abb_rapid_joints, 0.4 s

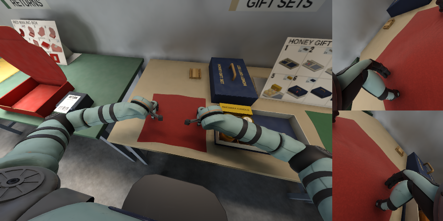R joints 57 36 -59 115 59 -111 112, 479 -60 12, 0 0 -100, 100 3 0, 42, tips 13 12 104, 18 67 105, 4 67 105. L joints 46 54 -50 124 57 -101 103, 473 172 12, 0 0 -100, -100 -3 0, 43, tips 12 -11 104, 17 -66 105, 4 -67 105. Torso joints 201. Base. Camera 161 19 512, 56 16 -81, 22 -97 -4
T_ROB_R: MoveAbsJ [57.2,36.3,-59.3,115.0,58.5,-110.5,111.6], vmax, fine, tool0;
T_ROB_R: g_MoveTo 42.3;
T_ROB_R: Set_thumb [12.6,11.9,104.3];
T_ROB_R: Set_index [17.8,67.1,105.4];
T_ROB_R: Set_middle [3.6,66.5,105.0];
T_ROB_L: MoveAbsJ [46.1,53.8,-50.2,124.0,57.5,-101.0,102.8], vmax, fine, tool0;
T_ROB_L: g_MoveTo 42.6;
T_ROB_L: Set_thumb [12.2,-11.2,104.4];
T_ROB_L: Set_index [17.5,-66.2,104.8];
T_ROB_L: Set_middle [3.6,-66.6,104.8];
Set_torso [201.3];
Set_base [0.0,0.0,0.0];

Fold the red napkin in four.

T_ROB_R: MoveAbsJ [57.1,36.3,-59.5,114.6,58.3,-110.1,111.3], vmax, fine, tool0;
T_ROB_R: g_MoveTo 29.9;
T_ROB_R: Set_thumb [12.6,17.2,104.4];
T_ROB_R: Set_index [17.7,60.7,105.4];
T_ROB_R: Set_middle [3.6,59.4,105.0];
T_ROB_L: MoveAbsJ [45.8,53.6,-50.4,123.7,56.8,-100.5,102.6], vmax, fine, tool0;
T_ROB_L: g_MoveTo 20.8;
T_ROB_L: Set_thumb [13.1,-17.2,104.4];
T_ROB_L: Set_index [17.5,-59.4,104.8];
T_ROB_L: Set_middle [3.6,-59.9,104.8];
Set_base [0.1,0.1,0.0];
